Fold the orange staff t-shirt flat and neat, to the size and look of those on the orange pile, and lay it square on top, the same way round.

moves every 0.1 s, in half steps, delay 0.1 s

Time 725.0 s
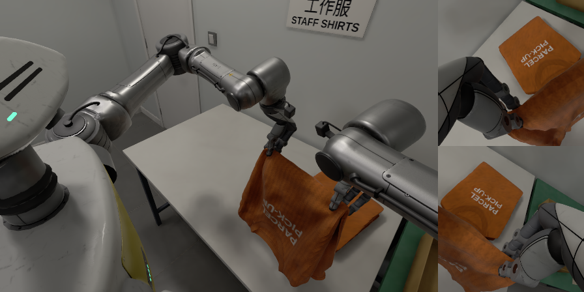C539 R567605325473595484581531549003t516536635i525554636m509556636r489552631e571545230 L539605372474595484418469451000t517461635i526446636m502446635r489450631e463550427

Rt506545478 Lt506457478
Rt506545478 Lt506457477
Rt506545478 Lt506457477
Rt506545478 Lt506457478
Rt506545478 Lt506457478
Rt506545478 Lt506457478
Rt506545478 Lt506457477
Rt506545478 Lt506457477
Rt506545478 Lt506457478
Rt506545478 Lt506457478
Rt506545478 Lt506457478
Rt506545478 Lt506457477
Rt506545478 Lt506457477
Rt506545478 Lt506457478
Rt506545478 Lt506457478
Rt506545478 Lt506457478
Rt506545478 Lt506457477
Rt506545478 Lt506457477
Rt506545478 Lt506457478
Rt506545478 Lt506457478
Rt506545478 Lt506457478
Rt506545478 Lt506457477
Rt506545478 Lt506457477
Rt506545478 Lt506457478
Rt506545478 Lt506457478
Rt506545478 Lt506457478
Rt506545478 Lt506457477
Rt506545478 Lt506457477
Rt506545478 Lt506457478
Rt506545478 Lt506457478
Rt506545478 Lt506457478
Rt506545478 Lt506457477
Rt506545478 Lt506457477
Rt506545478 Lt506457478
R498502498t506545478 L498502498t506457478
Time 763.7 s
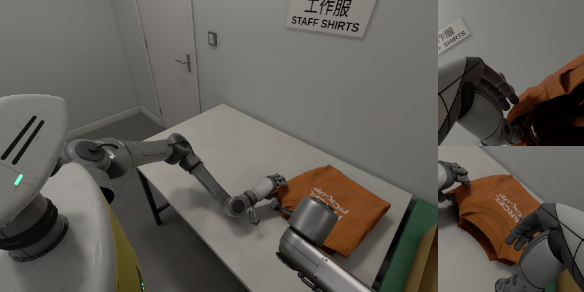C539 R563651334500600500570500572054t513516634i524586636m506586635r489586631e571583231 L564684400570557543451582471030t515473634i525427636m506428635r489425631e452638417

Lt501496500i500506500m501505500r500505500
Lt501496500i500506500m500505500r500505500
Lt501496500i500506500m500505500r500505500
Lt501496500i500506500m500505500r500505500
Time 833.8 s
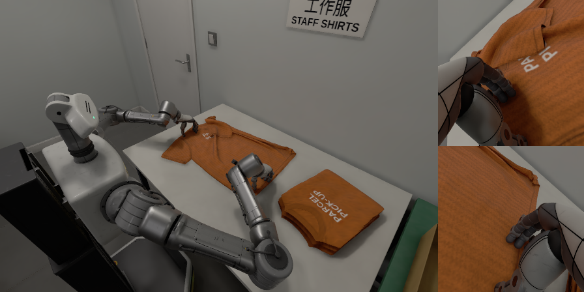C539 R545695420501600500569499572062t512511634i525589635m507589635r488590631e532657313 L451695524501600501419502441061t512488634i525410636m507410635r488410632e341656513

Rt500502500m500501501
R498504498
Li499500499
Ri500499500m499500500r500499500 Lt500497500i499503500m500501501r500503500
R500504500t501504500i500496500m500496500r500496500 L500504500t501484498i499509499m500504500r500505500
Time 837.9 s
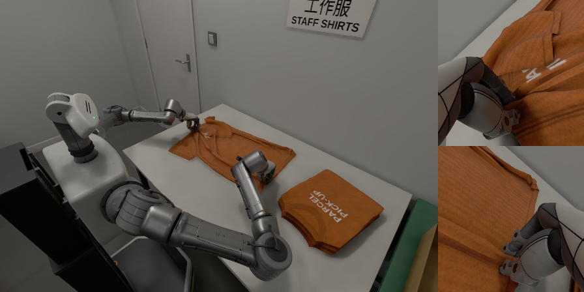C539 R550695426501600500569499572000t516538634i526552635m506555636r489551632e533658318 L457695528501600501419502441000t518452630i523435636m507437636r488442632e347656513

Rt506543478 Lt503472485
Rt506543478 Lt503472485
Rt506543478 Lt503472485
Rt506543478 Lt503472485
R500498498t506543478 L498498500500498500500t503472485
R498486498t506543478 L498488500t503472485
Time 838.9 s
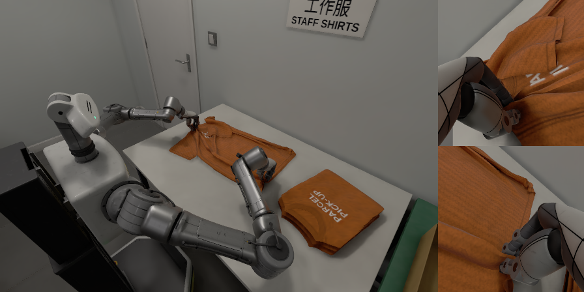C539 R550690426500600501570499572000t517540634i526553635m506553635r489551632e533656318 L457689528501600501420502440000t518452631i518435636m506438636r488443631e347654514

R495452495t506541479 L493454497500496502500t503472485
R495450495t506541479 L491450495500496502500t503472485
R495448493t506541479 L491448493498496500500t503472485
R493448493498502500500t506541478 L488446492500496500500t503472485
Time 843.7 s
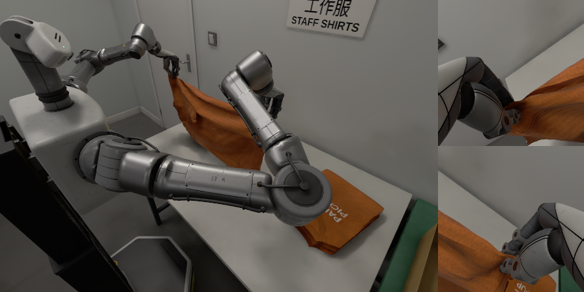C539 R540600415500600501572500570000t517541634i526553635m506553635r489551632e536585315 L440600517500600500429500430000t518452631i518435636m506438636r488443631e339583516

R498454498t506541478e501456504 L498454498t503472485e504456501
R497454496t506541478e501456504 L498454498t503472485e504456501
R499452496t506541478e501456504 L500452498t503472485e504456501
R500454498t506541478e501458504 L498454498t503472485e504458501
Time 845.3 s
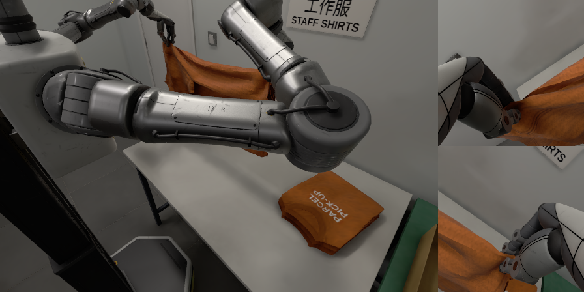C539 R540563415500600501572500570000t517541634i526553635m506553635r489551632e536547315 L440563517500600500429500430000t518452631i518435636m506438636r488443631e339545516

R497480496t506541478e501482504 L497480496t503472485e506482499
R498488498t506541478 L498488498t503472485e502490502
Rt506541478 Lt503472485e502496502
Rt506541478 Lt503472485
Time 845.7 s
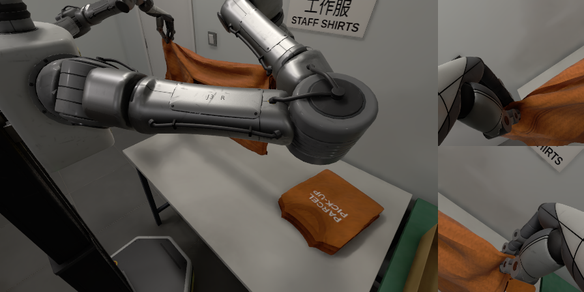C539 R540560415500600501572500570000t517541634i526553635m506553635r489551632e536542314 L440560517500600500429500430000t518452631i518435636m506438636r488443631e339540516

Rt506541478 Lt503472485
Rt506541478 Lt503472485
R497496496t506541478 Lt503472485
Rt506541478 Lt503472485
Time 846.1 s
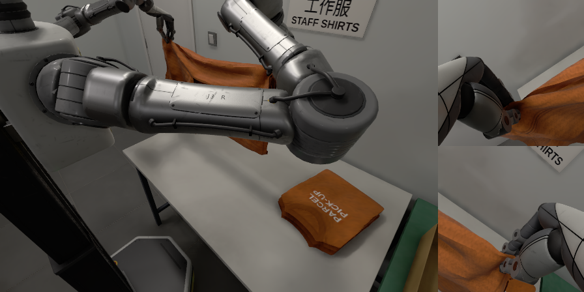C539 R540560415500600501572500570000t517541634i526553635m506553635r489551632e536542314 L440560517500600500429500430000t518452631i518435636m506438636r488443631e339540516

Rt506541478 Lt503472485
Rt506541478 Lt503472485
Rt506541478 Lt503472485
Rt506541478 Lt503472485
Rt506541478 Lt503472485
Rt506541478 Lt503472485
Rt506541478 Lt503472485
Rt506541478 Lt503472485 B499500500
Rt506541478 Lt503472485 B494500500
Rt506541478 Lt503472485 B486501500
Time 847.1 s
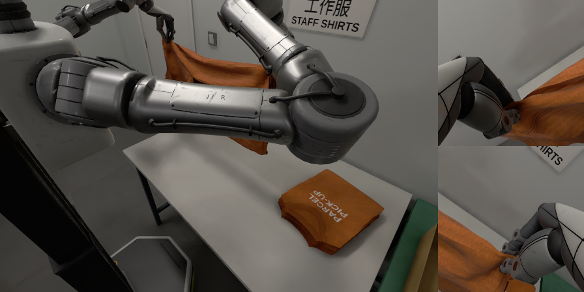C539 R540560415500600501572500570000t517541634i526553635m506553635r489551632e536542314 L440560517500600500429500430000t518452631i518435636m506438636r488443631e339540516

Rt506541478 Lt503472485 B475502500
Rt506541478 Lt503472485 B465503499
Rt506541478 Lt503472485 B455504499
Rt506541478 Lt503472485 B447504499
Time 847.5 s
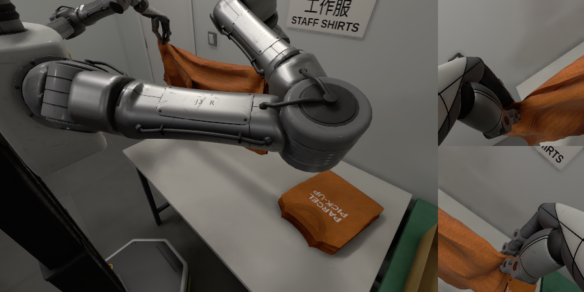C539 R534560409499600500572500570000t517541634i526553635m506553635r489551632e529542307 L434560512499600500429499430000t518452631i518435636m506438636r488442631e331540510

Rt506541478 Lt503472485 B441505499
Rt506541478 Lt503472485 B436505499
Rt506541478 Lt503472485 B432506499
Rt506541478 Lt503472485 B428505499
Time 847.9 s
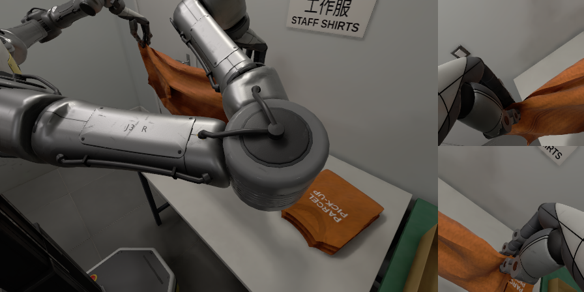C539 R515559393500600501572500569000t517541634i526553635m506553635r489551632e511542292 L415559496500600500428500430000t518452631i518435636m506438636r488442631e314540495

Rt506541478 Lt503472485 B428506499
Rt506541478 Lt503472485 B428506499
Rt506541478 Lt503472485 B430506499
Rt506541478 Lt503472485 B434505499
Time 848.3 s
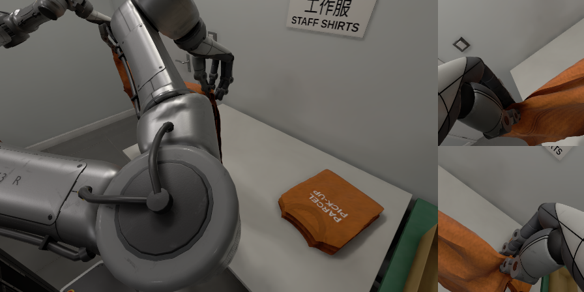C539 R492559373500600501572500569000t517541634i526553635m506553635r489551632e488542273 L393559476500600500428500430000t518452631i518435636m506438636r488442631e292540476

Rt506541478 Lt503472485 B440504499
Rt506541478 Lt503472485 B446504499
Rt506541478 Lt503472485 B453504500
Rt506541478 Lt503472485 B461503500
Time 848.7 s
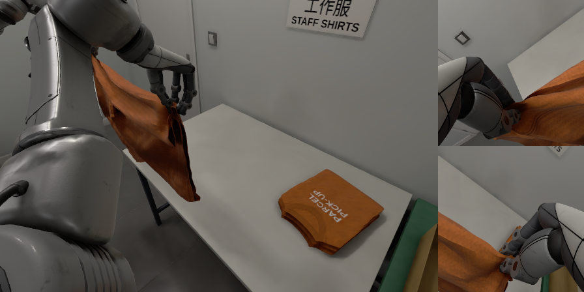C539 R473559357500600501572500569000t517541634i526553635m506553635r489551632e468542257 L374559460500600500428500431000t518452631i518435636m506438636r488443631e273540460

Rt506541478 Lt503472485 B471502500
Rt506541478 Lt503472485 B481502499
Rt506541478 Lt503472485
Rt506541478 Lt503472485
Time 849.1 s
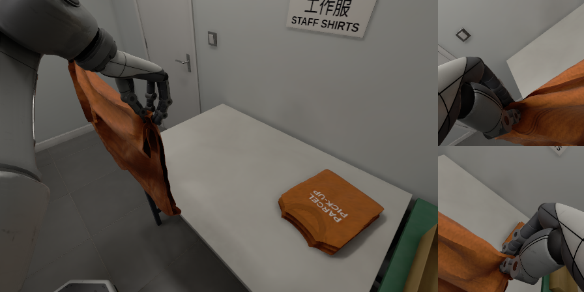C539 R462559348500600501572499569000t517541634i526553635m506553635r489551632e458542248 L363559451500600500428500431000t518452631i518435636m506438636r488443631e263540452

Rt506541478 Lt503472485
Rt506541478 Lt503472485
Rt506541478 Lt503472485
Rt506541478 Lt503472485
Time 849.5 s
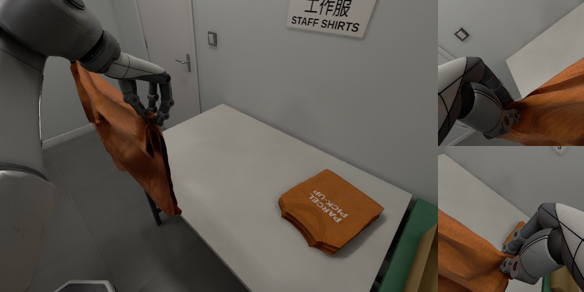C539 R464560349499600500572500569000t517541634i526553635m506553635r489551632e458542248 L365560453500600500428499431000t518452631i518435636m506438636r488443631e263540452

Rt506541478 Lt503472485
Rt506541478 Lt503472485
Rt506541478 Lt503472485
Rt506541478 Lt503472485
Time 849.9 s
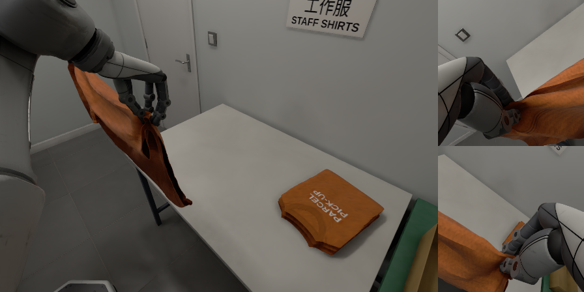C539 R462559348500600501572500569000t517541634i526553635m506553635r489551632e458542247 L363559451500600500428500431000t518452631i518435636m506438636r488443631e263540451

Rt506541478 Lt503472485
R495498497t506541478 L495498497t503472485
R495502495t506541478 L495502495t503472485
R497510496t506541478e501518506 L495510497t503472485e504518501
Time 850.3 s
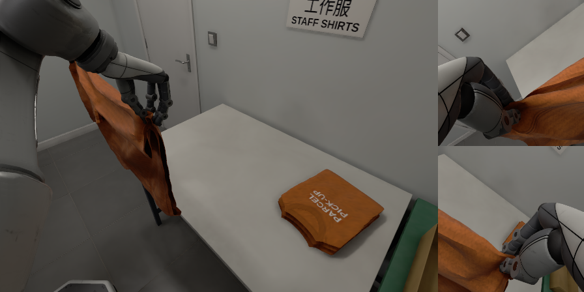C539 R463560348500600501572500569000t517541634i526553635m506553635r489551632e458542248 L364560452500600500428500431000t518452631i518435636m506438636r488443631e263540451

R500520498t506541478e501526506 L498520498t503472485e504526501
R500530500t506541478e501534506 L500528500t503472485e506534501
R500534500t506541478e503538506 L500532500t503472485e505538503
R498540498t506541478e501544504 L498540498t503472485e504544501
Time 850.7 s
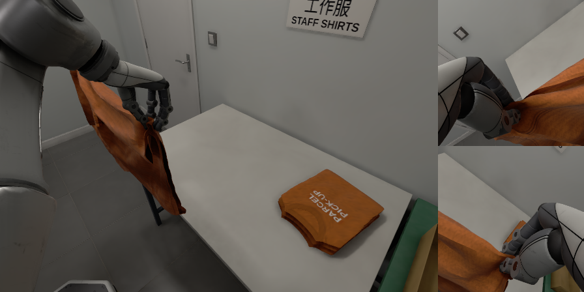C539 R463564348500600501572500569000t517541634i526553635m506553635r489551632e458546248 L364564452500600500428500431000t518452631i518435636m506438636r488443631e263544451

R495544497t506541478e500546502 L498546498t503472485e502546502
R495550497t506541478e500550502 L497552496t503472485e502550500
R497548496t506541478e501550504 L497548496t503472485e504550501
R500540498t506541478e503542504 L498538498t503472485e504544501
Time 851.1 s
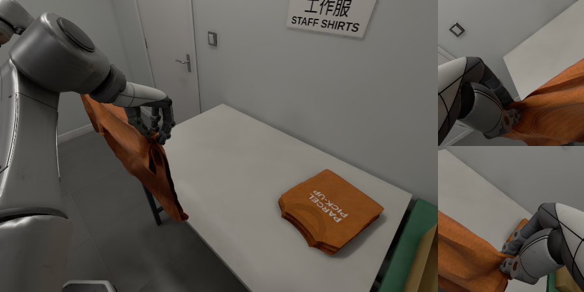C539 R463574348500600501572500569000t517541634i526553635m506553635r489551632e458555247 L364574452500600500428500431000t518452631i518435636m506438636r488443631e262553451

R500538498t506541478e501542504 L498538500t503472485e504542499
R498540498t506541478e501548506 L498542498t503472485e506548499
R497544496t506541478e501552506 L498544498t503472485e504550501
R498538498t506541478e503544504 L498536498t503472485e504544501
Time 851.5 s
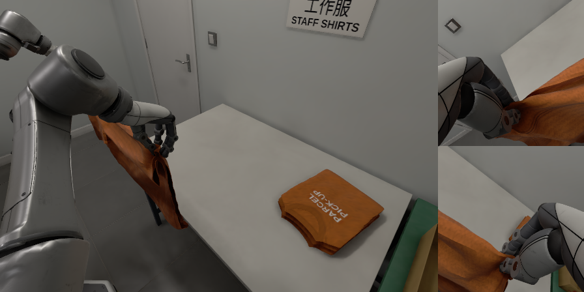C539 R463583348500600501572500569000t517541634i526553635m506553635r489551632e458564247 L364583452500600500428500431000t518452631i518435636m506438636r488443631e262562451

R498542498t506541478e501546504 L498542498t503472485e504546501
R498538498t506541478e503542504 L498538498t503472485e504544501
R498542498t506541478e501546504 L498540498t503472485e506546499
R500542498t506541478e501548504 L498542498t503472485e504548501
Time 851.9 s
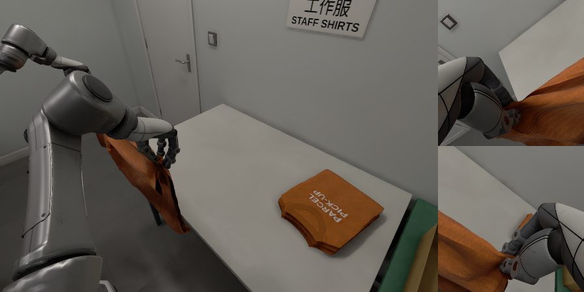C539 R463592348500600501572500569000t517541634i526553635m506553635r489551632e458573247 L364592452500600500428500431000t518452631i518435636m506438636r488443631e262571451

R497544496t506541478e501548504 L498544498t503472485e502548502
R497544496t506541478e501548504 L498544498t503472485e502548502
R498542498t506541478e501548506 L498542498t503472485e504548499
R498542498t506541478e501548506 L498542498t503472485e504548501
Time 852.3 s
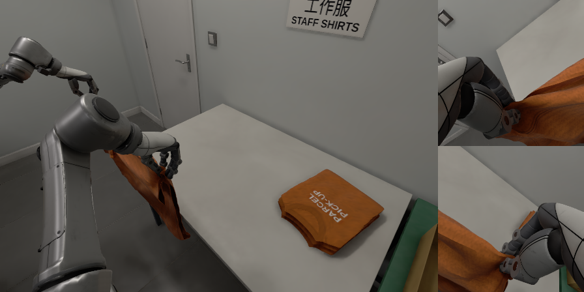C539 R463601348500600501573500569000t517541634i526553635m506553635r489551632e458583247 L364601452500600500428500431000t518452631i518435636m506438636r488443631e262581451

R498538498t506541478e503540504 L498538498t503472485e504542501
R498540498t506541478e501544504 L498540498t503472485e504542499
R500544498t506541478e501548504 L498544498t503472485e504550501
R500542498t506541478e501550506 L498542498t503472485e505550503
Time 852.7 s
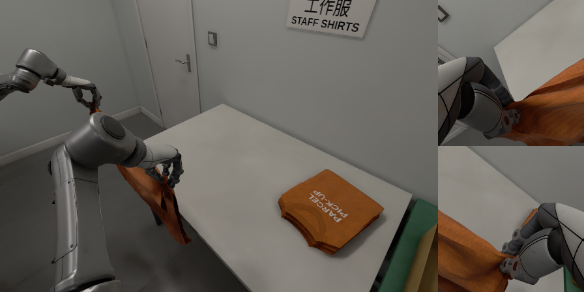C539 R463610348500600501572500569000t517541634i526553635m506553635r489551632e458591247 L364610452500600500428500431000t518452631i518435636m506438636r488443631e262589451

R500536498t506541478e503540504 L498536498t503472485e504542501
R498540498t506541478e501544504 L498540498t503472485e504542499
R497544496t506541478e501548504 L498544498t503472485e504548501
R498538498t506541478e503544504 L498538498t503472485e504544501
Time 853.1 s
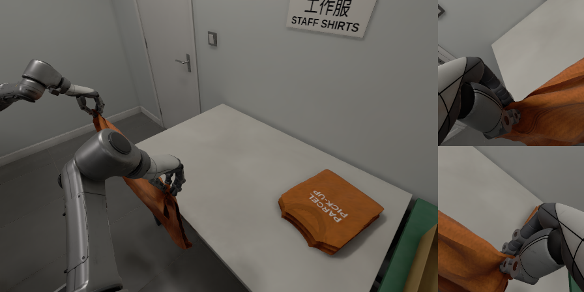C539 R463619348500600501572500569000t517541634i526553635m506553635r489551632e458600247 L364619452500600500428500431000t518452631i518435636m506438636r488443631e262598451

R498538498t506541478e501542504 L500538498t503472485e504542501
R498540498t506541478e501546504 L498540498t503472485e504544499
R498546498t506541478e501550504 L498546498t503472485e502550502
R500544498t506541478e501548504 L498544498t503472485e502550502
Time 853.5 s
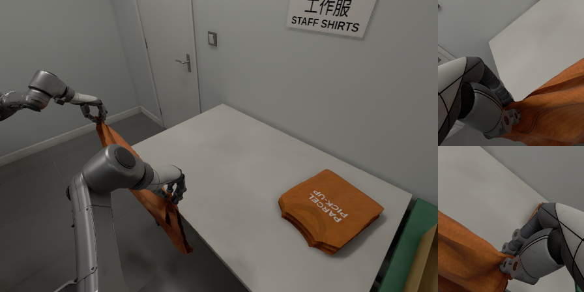C539 R463628348500600501572500569000t517541634i526553635m506553635r489551632e458609247 L364628452500600500428500431000t518452631i518435636m506438636r488443631e262607451

R498544498t506541478e501550504 L498544498t503472485e504550501
R498536498t506541478e503542504 L498536498t503472485e504542501
R498538498t506541478e501544504 L498538498t503472485e506544499
R500540498t506541478e501546504 L498540498t503472485e504544499
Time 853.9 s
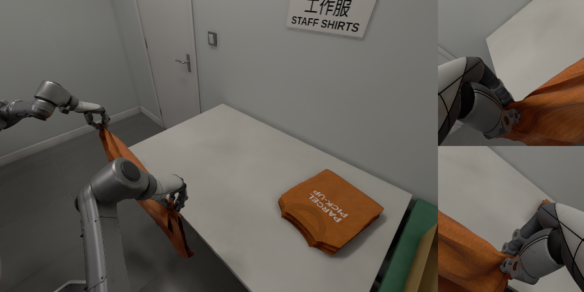C539 R463637348500600501572500569000t517541634i526553635m506553635r489551632e458619247 L364637452500600500428500431000t518452631i518435636m506438636r488443631e262617451

R500538498t506541478e501546506 L500538498t503472485e506546501
R500530498t506541478e501540506 L500530498t503472485e506540501
R498522498t506541478e503528506 L498522498t503472485e506530501
R498514498t506541478e501520504 L496514499t503472485e502522502
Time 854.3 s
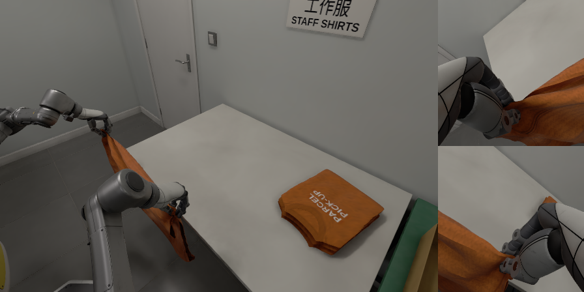C539 R463645348500600501573500569000t517541634i526553635m506553635r489551632e458627248 L364645452500600500428500431000t518452631i518435636m506438636r488443631e263625451

R498506498t506541478 L498506498t503472485e502510502
Rt506541478 Lt503472485
Rt506541478 Lt503472485
Rt506541478 Lt503472485
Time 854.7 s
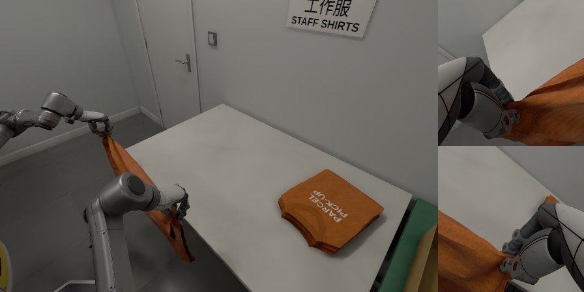C539 R463647348500600501572500569000t517541634i526553635m506553635r489551632e458629248 L364647452500600500428500431000t518452631i518435636m506438636r488443631e263627451

Rt506541478 Lt503472485
Rt506541478 L498500498t503472485
Rt506541478 Lt503472485
Rt506541478 Lt503472485
R498498498t506541478 Lt503472485
Rt506541478 Lt503472485 B501500500
Rt506541478 Lt503472485 B505500500
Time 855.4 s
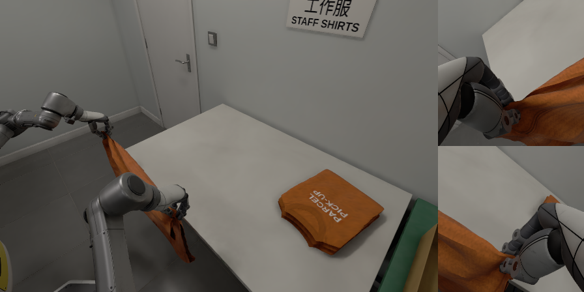C539 R463647348500600501572500569000t517541634i526553635m506553635r489551632e458629248 L364647452500600500428500431000t518452631i518435636m506438636r488443631e263627451

Rt506541478 Lt503472485 B512500500
Rt506541478 Lt503472485 B520500500
Rt506541478 Lt503472485 B528500500
Rt506541478 Lt503472485 B535500500
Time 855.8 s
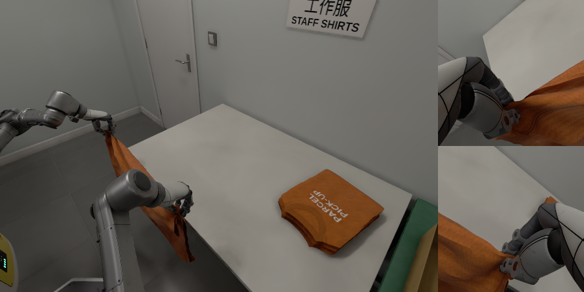C539 R467647352500600501572500569000t517541634i526553635m506553635r489551632e461630251 L368647455500600500428500431000t518452631i518435636m506438636r488443631e266628455

Rt506541478 Lt503472485 B540500500
Rt506541478 Lt503472485 B545500500
Rt506541478 Lt503472485 B551500500
Rt506541478 Lt503472485 B555500500
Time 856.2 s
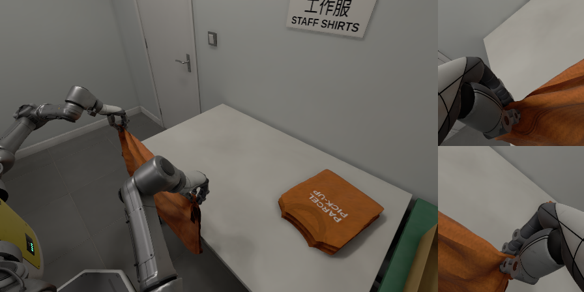C539 R479647364500600501572500569000t517541634i526553635m506553635r489551632e472630262 L380647467500600500428500431000t518452631i518435636m506438636r488443631e278628466

Rt506541478 Lt503472485 B558500500
Rt506541478 Lt503472485 B560500500
Rt506541478 Lt503472485 B562500500
Rt506541478 Lt503472485 B563500500
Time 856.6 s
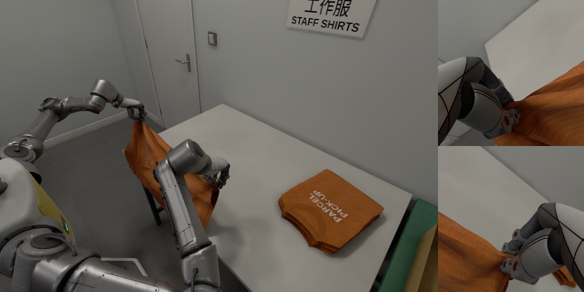C539 R496647381500600501572500569000t517541634i526553635m506553635r489551632e489630278 L398647484500600500428500431000t518452631i518435636m506438636r488443631e294628482

Rt506541478 Lt503472485 B562500500
Rt506541478 Lt503472485 B561500500
Rt506541478 Lt503472485 B558500500
Rt506541478 Lt503472485 B554500500
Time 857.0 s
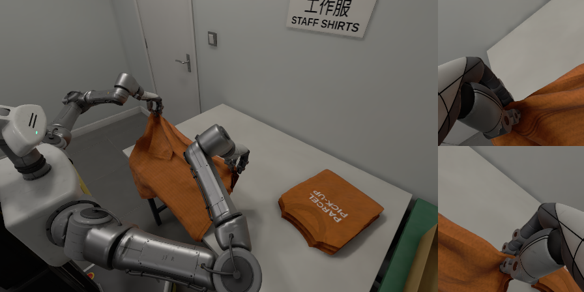C539 R515647399500600500572500569000t517541634i526553635m506553635r489551632e508629296 L416647502500600500428500431000t518452631i518435636m506438636r488443631e313628500

Rt506541478 Lt503472485 B550500500
Rt506541478 Lt503472485 B545500500
Rt506541478 Lt503472485 B539500500
Rt506541478 Lt503472485 B533500500
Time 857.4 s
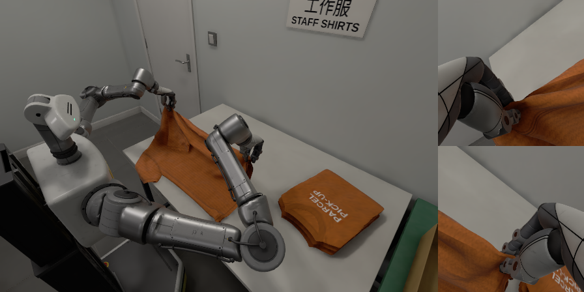C539 R529647413500600500572500569000t517541634i526553635m506553635r489551632e523629311 L430647516500600500428500431000t518452631i518435636m506438636r488443631e328627514

Rt506541478 Lt503472485 B527499500
Rt506541478 Lt503472485 B519499500
Rt506541478 Lt503472485 B511500500
Rt506541478 Lt503472485
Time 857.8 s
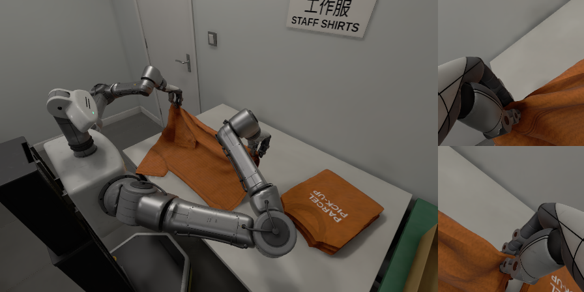C539 R537647420500600500572500569000t517541634i526553635m506553635r489551632e531629318 L438647523500600500428500431000t518452631i518435636m506438636r488443631e336627522

Rt506541478 Lt503472485
Rt506541478 Lt503472485
Rt506541478 Lt503472485
Rt506541478 Lt503472485
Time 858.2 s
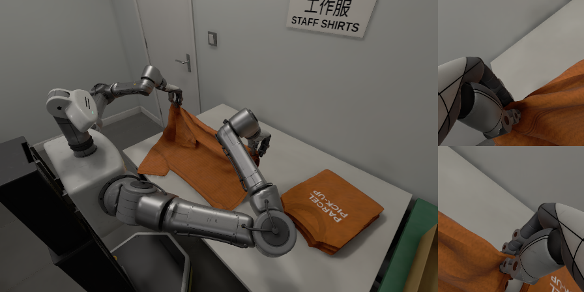C539 R536647420500600501572500569000t517541634i526553635m506553635r489551632e532629319 L437647523500600500428500431000t518452631i518435636m506438636r488443631e337627523

Rt506541478 Lt503472485
Rt506541478 Lt503472485
Rt506541478 Lt503472485
Rt506541478 Lt503472485
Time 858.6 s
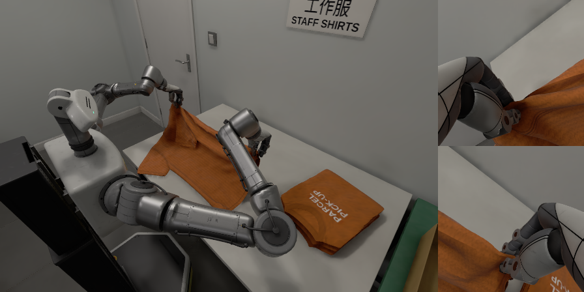C539 R537647420500600501572500569000t517541634i526553635m506553635r489551632e532629319 L438647523500600500428500431000t518452631i518435636m506438636r488443631e337628523

Rt506541478 Lt503472485
Rt506541478 Lt503472485
Rt506541478 Lt503472485
R500500500t506541478 L500500500t503472485
R505508505498500502500t506541478 L505508505498500502500t503472485
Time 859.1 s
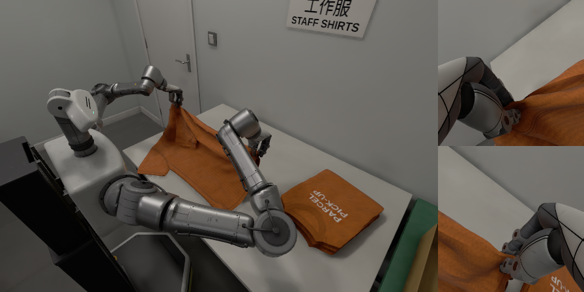C539 R537647420500600501572500569000t517541634i526553635m506553635r489551632e532629319 L438647523500600500428500431000t518452631i518435636m506438636r488443631e337628523

R512514510497500505500t506541478 L510514510497500505500t503472485
R516518513495500505500t506541478 L515518516495500505500t503472485
R517522515495500505500t506541478 L515520518495500505500t503472485
R517522517495500505500t506541478 L515522518495500505500t503472485
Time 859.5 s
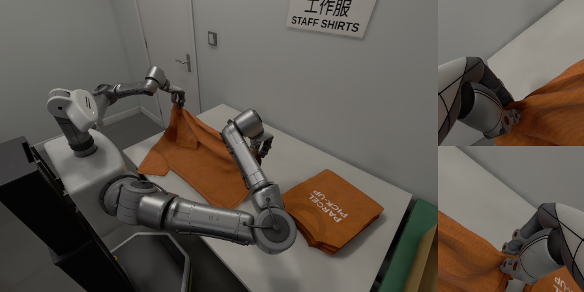C539 R539650422497600498572504569000t517541634i526553635m506553635r489551632e532631322 L440650526497600497428495431000t518452631i518435636m506438636r488443631e339629524

R519524519495498505500t506541478 L517524517495500505500t503472485
R522526521493498505500t506541478 L519526519495498505500t503472485
R524530520493500505500t506541478 L520528523495498507500t503472485
R524532522493500507500t506541478 L522532523493500507500t503472484
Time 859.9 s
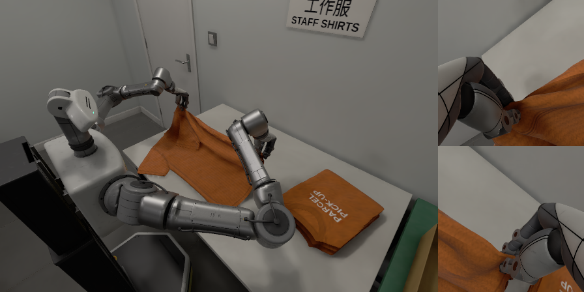C539 R544656426492599493572511569000t517541634i526553635m506553635r489551632e533634327 L444656530493599492429490431000t518452631i518435636m506438636r488443631e344632524

R526532522493500507500t506541478 L522532525493500507500t503472484
R526532524493500507500t506541478 L522532525493500507500t503471484
R526532524493500507500t506541478 L522534525493500509500t503471484
R526536524491500508500t506541478 L525536526493500509500t503471484
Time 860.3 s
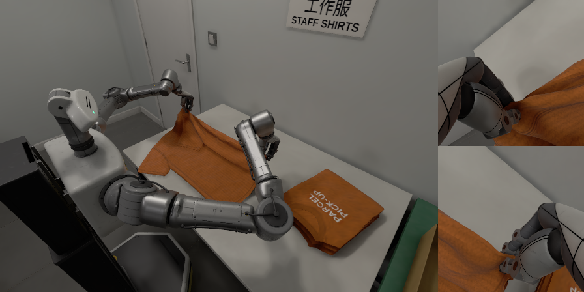C539 R549663431487598487571518568000t517541634i526553635m506553635r489551632e534637334 L449663535487598487429481432000t518452631i518435636m506438636r488443631e351635525

R527538526491500508500t506541478 L527536526493498507500t503471484i503526489r500501500
R529538526491500508500t506541478 L527536526493498507500t503471484m499512494
R529538526493498507500t506541478 L525538526493500507500t503471484
R528540524493500507500t506541478 L523540527493500507500t503471485m499513494
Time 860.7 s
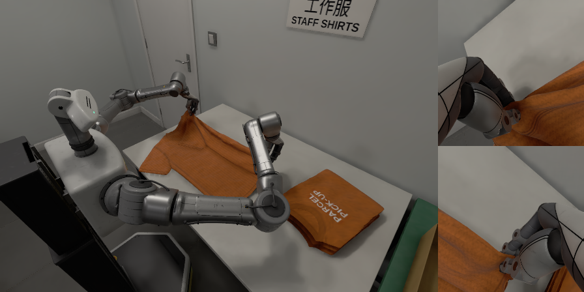C539 R555671436480596481569528567000t517541634i526553635m506553635r489551632e534640343 L454671540480596481431473433000t518452631i519435636m506438636r488443632e359638525

R528540524493500507500t506541478 L523542527493500507500t503471484
R528540524493500505500t506541478 L523542527493500507500t503471484
R526540524493500505500t506541478 L524538524493500507500t503471484r500502500
R524536522495500505500t506541478 L524536522495500507500t503471484
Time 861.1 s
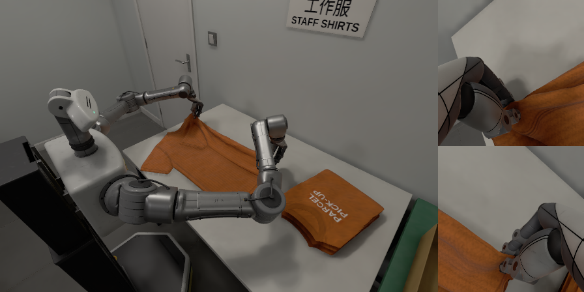C539 R561680442475594475567535565000t517541634i526553635m506553635r489551632e534642352 L459680546475594475433465435000t518452631i519435636m506438636r488443632e367641524

R524532520495500507500t506541478 L522532523495500507500t503471483
R524526520495500505500t506541478 L522528523495500505500t503471483i502527488
R522522521495500505500t506541478 L522522521497500505500t503471484
R520518521t506541478 L519518519498500502500t503471484
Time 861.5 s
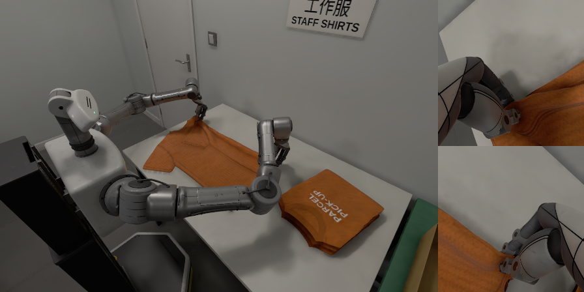C539 R566687446470591471565541564000t517541634i526553635m506553635r489551632e532644361 L464687551470591471435458437000t518452631i520435636m506438636r488444632e377643522

R519514519t506541478 L517514517t503471484
R517510515t506541478 L515510516t503471483
R515508514t506541478 L516508513t503471483
R514506512t506541478 L515506514t503471483
